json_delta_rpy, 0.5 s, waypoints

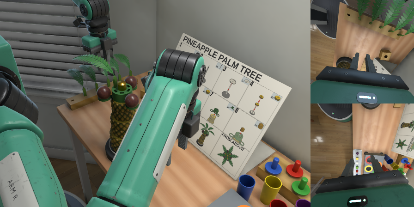R 328 -522 242, 0 0 -100, 98 17 0, 51. L 450 -36 194, 1 -6 -100, 100 9 0, 21. Camera -1 -835 727, 52 60 -61, 76 -65 0

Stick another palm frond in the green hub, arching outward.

{"right": {"position": {"x": -0.1, "y": 0.1, "z": -0.1}, "rotation": {"roll": -0.1, "pitch": 0.0, "yaw": 0.0}}, "left": {"position": {"x": -42.4, "y": 101.6, "z": -94.5}, "rotation": {"roll": -0.8, "pitch": 0.0, "yaw": -8.6}}}
